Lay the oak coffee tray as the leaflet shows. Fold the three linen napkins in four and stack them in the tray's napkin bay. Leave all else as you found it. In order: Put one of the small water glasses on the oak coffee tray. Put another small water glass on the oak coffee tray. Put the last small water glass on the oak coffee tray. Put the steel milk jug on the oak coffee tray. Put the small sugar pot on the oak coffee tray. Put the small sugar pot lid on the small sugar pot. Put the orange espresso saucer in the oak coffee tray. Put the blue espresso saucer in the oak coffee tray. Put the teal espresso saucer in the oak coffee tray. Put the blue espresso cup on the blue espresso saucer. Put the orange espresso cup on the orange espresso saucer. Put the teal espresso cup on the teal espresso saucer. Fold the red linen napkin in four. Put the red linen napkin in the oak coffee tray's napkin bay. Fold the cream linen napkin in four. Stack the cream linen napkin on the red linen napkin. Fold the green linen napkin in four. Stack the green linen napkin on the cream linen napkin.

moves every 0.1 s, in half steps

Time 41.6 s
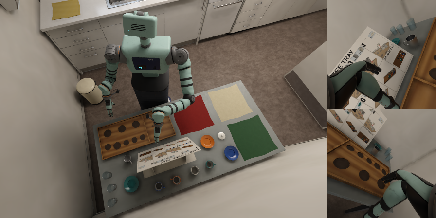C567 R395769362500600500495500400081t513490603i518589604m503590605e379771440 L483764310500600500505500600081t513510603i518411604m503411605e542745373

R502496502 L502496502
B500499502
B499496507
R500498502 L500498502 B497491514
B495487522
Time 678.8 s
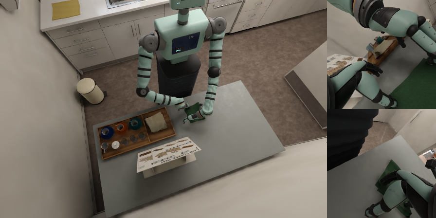C567 R537801376480598494593521531070t513498605i518580605m503580605e459722378 L547801349480598494593521531069t512502605i518420605m503420605e588727418

R491498506 L498496491
R493498505 L501496496498498500500
L502496500
L502496502500500500500
hold
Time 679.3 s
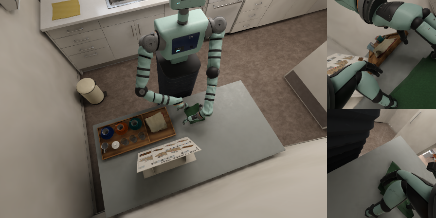C567 R535801377481598494593520531070t513498605i518580605m503580605e458722378 L546801347480598493593521531069t512502605i518420605m503420605e585723415

hold
R500498502
R499502504 L500498502
R499504504 L499500506
R500504502 L499500506
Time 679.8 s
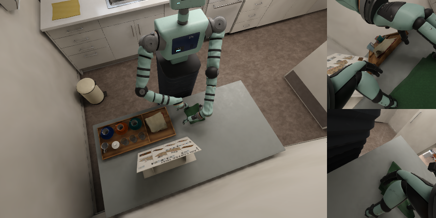C567 R535802377480598494593521531070t513498605i518580605m503580605e458722378 L546801347480598493593521531069t512502605i518420605m503420605e583721414

hold
hold
Le489488492
hold
R500500502
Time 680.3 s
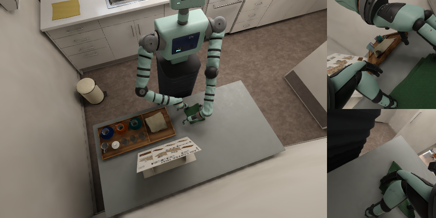C567 R535802377481598494593520531070t513498605i518580605m503580605e458723379 L546802347480598493593521531070t512502605i518420605m503420605e581719412

R500502502 Lt501500500
Rm500501500
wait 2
R500502502 Lt501500499
hold
Rm501502501
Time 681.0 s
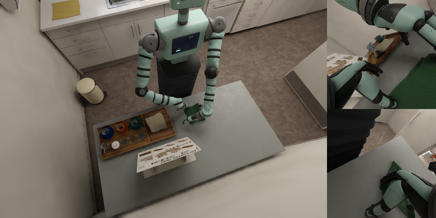C567 R535802377481598494593520531070t513498605i518580605m503580605e458723379 L546802347480598493593521531070t513502604i518420605m503420605e581719412

hold
L501496504
Lt500499501
R498502502m500503501
hold
